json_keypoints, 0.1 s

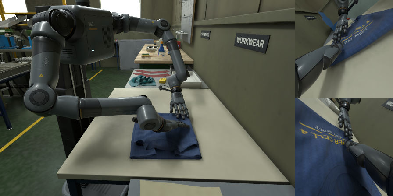R 515 -115 793, 16 15 -98, 41 89 20, 28, tips 58 103 74, 33 143 96, 6 153 102, -22 144 97. L 501 115 794, 9 -18 -98, -42 88 -20, 28, tips 58 -103 74, 33 -143 96, 6 -153 101, -22 -145 97. Base. Camera 639 -751 1268, -31 87 -39, 94 34 -1
{"right": {"points": [496.1, -132.7, 910.2, 505.6, -136.2, 788.2, 525.2, -93.4, 798.0], "thumb": [57.7, 103.2, 73.7], "index": [33.3, 142.9, 96.3], "middle": [5.6, 152.6, 101.7], "ring": [-21.9, 144.4, 96.9]}, "left": {"points": [489.6, 137.0, 911.0, 490.4, 136.4, 788.6, 510.8, 93.7, 798.5], "thumb": [57.7, -103.1, 74.1], "index": [33.3, -142.9, 96.1], "middle": [5.6, -152.9, 101.4], "ring": [-21.9, -144.6, 96.7]}, "base": [0.0, 0.0, 0.000]}

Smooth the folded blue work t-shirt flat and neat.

{"right": {"points": [495.0, -131.9, 901.0, 504.5, -135.3, 779.0, 524.4, -92.5, 788.9], "index": [33.3, 142.2, 97.0], "middle": [5.6, 152.7, 101.6], "ring": [-21.9, 144.5, 96.6]}, "left": {"points": [490.8, 139.2, 903.9, 491.5, 138.4, 781.5, 511.5, 95.9, 791.3], "thumb": [58.0, -102.8, 74.0], "index": [33.4, -142.6, 96.4], "middle": [5.6, -153.1, 101.3], "ring": [-22.2, -143.8, 97.6]}}
